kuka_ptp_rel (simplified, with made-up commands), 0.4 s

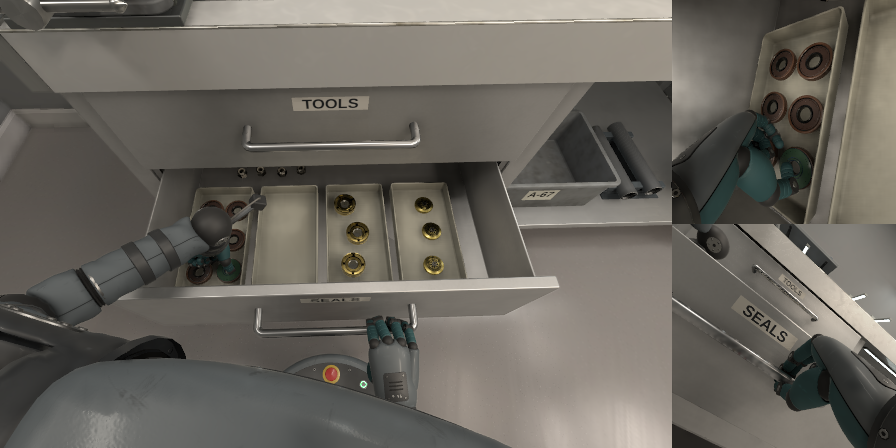R joints -39 20 -40 100 37 40 -41, 239 -15 97, 72 26 -64, 60 23 77, 0, tips 15 41 123, 20 50 124, 7 46 123, -12 49 121, -28 57 109. L joints -1 49 -32 101 21 -86 95, 291 330 17, -28 -16 -95, -39 -88 26, 11, tips 18 -28 106, 18 -65 108, 6 -44 74, -10 -40 66, -21 -39 60. Torso joints 562. Camera 114 18 685, 46 13 -88, 27 -96 0

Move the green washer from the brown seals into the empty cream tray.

L: PTP_REL {A1 0.12, A2 -0.67, A3 -0.35, A4 -1.10, A5 -0.56, A6 0.69, A7 -0.08}
